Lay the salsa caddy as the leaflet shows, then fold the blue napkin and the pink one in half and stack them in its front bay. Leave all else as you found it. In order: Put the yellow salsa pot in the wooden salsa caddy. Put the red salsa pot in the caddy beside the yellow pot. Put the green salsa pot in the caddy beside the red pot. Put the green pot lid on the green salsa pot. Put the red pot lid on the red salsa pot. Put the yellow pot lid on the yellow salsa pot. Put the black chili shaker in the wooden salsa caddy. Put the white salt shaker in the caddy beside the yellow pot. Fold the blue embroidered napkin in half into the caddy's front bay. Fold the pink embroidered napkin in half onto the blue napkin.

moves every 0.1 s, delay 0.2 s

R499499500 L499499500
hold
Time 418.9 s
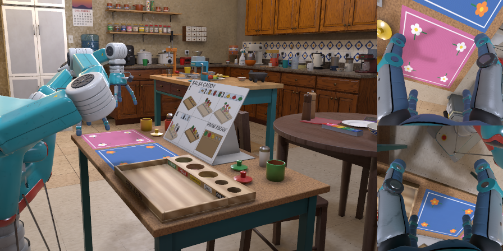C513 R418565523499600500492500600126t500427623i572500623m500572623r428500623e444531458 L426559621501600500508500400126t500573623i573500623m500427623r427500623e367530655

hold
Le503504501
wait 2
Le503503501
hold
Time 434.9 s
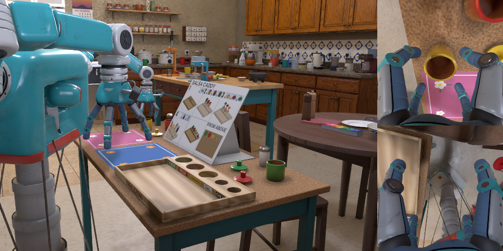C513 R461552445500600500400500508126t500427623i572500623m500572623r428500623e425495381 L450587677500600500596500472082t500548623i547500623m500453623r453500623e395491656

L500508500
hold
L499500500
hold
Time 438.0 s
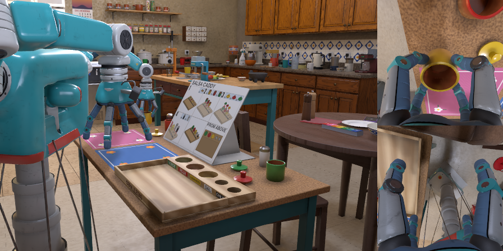C513 R461552445500600500400500508126t500427623i572500623m500572623r428500623e425495381 L450580671500600500596500472053t500532623i532500623m500466623r467500623e391487653

L507498447
L511499447
L515499448
L517499449
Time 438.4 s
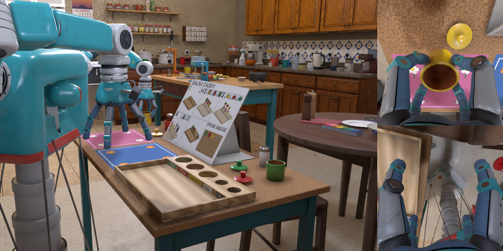C513 R461552445500600500400500508126t500427623i572500623m500572623r428500623e425495381 L452579648500600500596500471053t500532623i532500623m500466623r467500623e392487654

L519499450
L521499450
L522499451
L522499451
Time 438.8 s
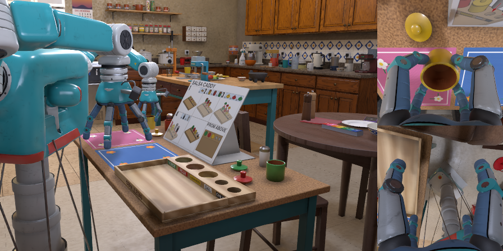C513 R461552445500600500400500508126t500427623i572500623m500572623r428500623e425495381 L460579626500600500596500471053t500532623i532500623m500466623r467500623e404496657

L522499451
L521499451e549527488
L521498451
L522498451
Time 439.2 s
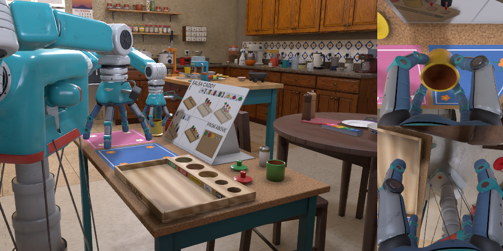C513 R461552445500600500400500508126t500427623i572500623m500572623r428500623e425495381 L470579605500600500596500472053t500532623i532500623m500466623r467500623e424509655

L522499451
L521499451
L521499451
L521499451
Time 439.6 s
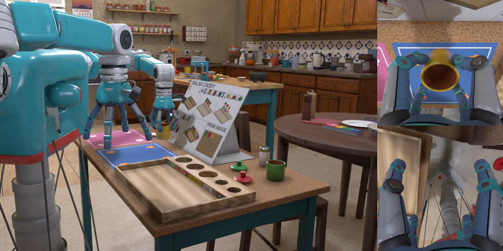C513 R461552445500600500400500508126t500427623i572500623m500572623r428500623e425495381 L480579584500600500596500472053t500532623i532500623m500466623r467500623e445519644

L521499451
L521498450500500499500
L521498451
L521498451
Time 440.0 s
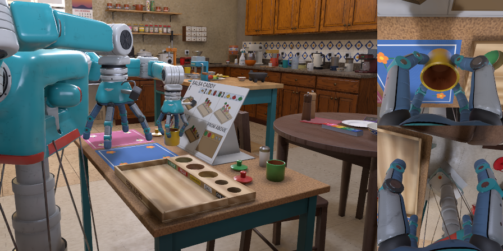C513 R461552445500600500400500508126t500427623i572500623m500572623r428500623e425495381 L489579562500600500596500472053t500532623i532500623m500466623r467500623e461524626

L521499451
L521499451
L521498451
L521498451
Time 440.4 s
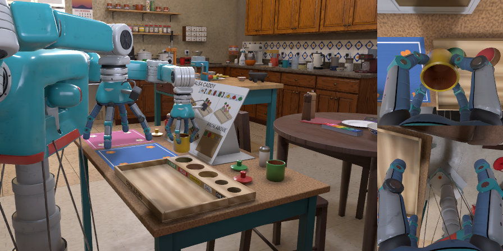C513 R461552445500600500400500508126t500427623i572500623m500572623r428500623e425495381 L499579541500600500596500472053t500532623i532500623m500466623r467500623e471526604

L521499451
L522499451
L520499455
L517500462
